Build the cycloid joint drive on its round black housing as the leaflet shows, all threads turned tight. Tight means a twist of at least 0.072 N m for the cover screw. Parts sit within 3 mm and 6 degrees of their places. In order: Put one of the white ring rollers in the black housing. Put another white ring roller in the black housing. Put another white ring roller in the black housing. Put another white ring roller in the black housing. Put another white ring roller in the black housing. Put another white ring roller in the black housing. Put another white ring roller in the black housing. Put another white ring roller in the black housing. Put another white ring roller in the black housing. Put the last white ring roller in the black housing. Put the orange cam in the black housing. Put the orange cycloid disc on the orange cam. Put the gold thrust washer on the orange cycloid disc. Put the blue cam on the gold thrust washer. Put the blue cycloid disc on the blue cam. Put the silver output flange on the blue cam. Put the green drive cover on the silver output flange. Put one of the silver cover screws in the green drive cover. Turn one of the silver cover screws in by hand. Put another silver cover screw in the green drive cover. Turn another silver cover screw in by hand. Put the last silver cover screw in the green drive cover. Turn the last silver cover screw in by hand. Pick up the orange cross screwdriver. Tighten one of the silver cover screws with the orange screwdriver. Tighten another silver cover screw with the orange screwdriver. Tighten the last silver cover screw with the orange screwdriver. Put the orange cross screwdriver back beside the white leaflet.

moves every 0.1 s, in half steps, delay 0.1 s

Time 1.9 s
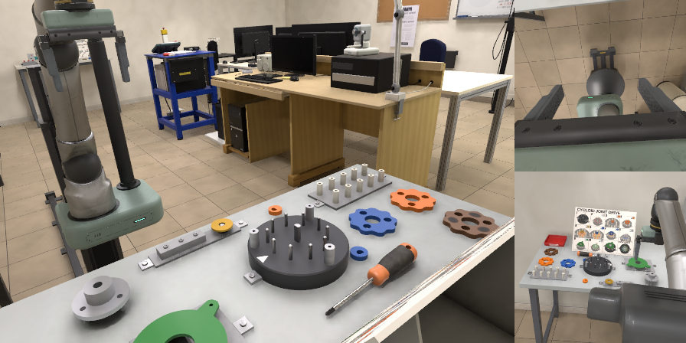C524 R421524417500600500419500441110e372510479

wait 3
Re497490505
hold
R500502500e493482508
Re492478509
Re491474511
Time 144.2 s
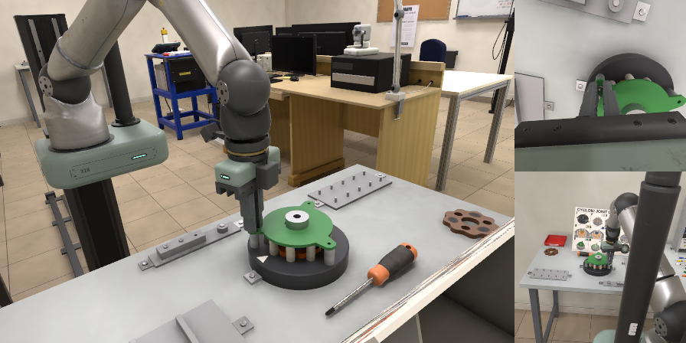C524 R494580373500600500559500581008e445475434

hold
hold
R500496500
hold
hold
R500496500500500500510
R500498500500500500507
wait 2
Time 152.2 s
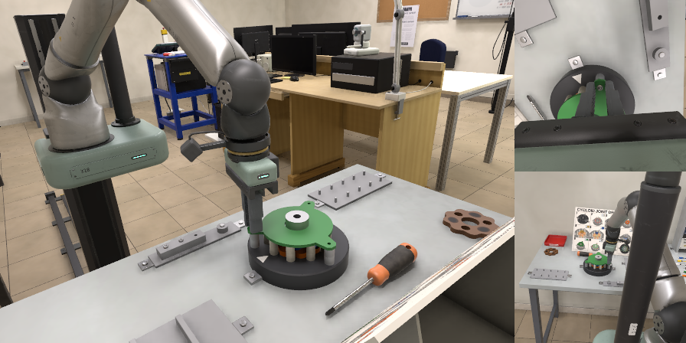C524 R494580373500600500443500582015e437473425

R500500500500394500500
R499500499500394500500
R500500500501396501500
R500500500501396501500
R500500500501396499500
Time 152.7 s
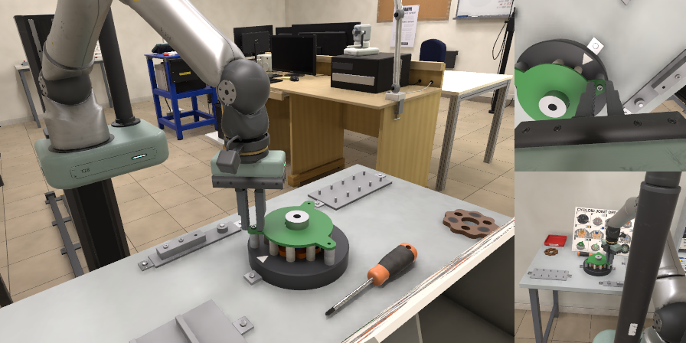C524 R494580373500600500400500506015e432473418

R499500501501396499500
R500500500500396500500
R501500501500394500500
R500500500500396500500
R499500499500396500500
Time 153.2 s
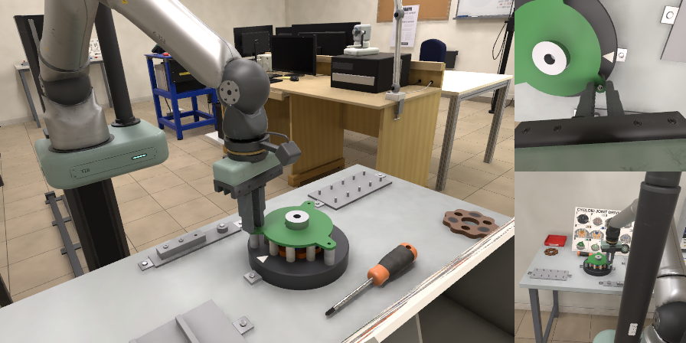C524 R494580374500600500449500414015e426475410

R500500500500394500500e478514471
R501500501500394500500
R500502500500394500500
R500500500500396500500
R500500500500396500500
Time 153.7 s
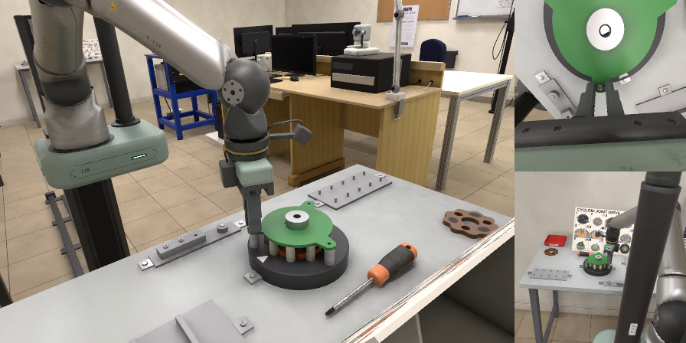C524 R494580374500600500536500407015e421478405

R500500500500402500500
R500500500500440500500
R500500500500480500500
hold
R500500500500500500485
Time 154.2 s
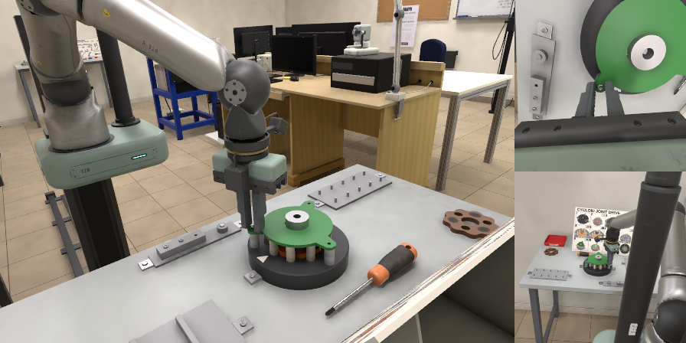C524 R494580373500600500586500449015e418481401

hold
hold
hold
hold
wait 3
R500500500500508500500
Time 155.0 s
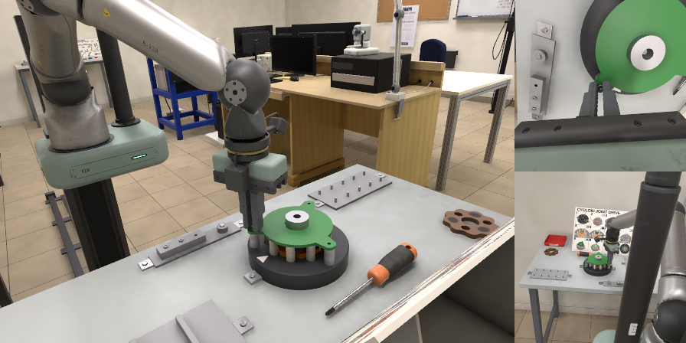C524 R494580373500600500586500449007e418481401

R500500500500544500500
R500500500500584500500e510490512
R500500500500602500500
R500500500500604500500
R500500500500604500500
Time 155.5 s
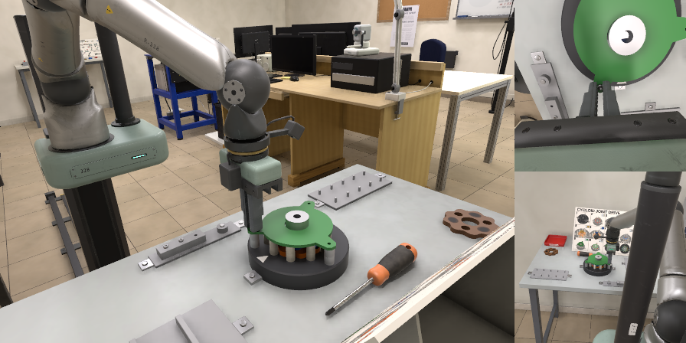C524 R494580373500600500548500413007e420479403

R500500500500604500500
R500500500500606500500
R500500500499606501500
R500500500499606501500
R500500500500604500500
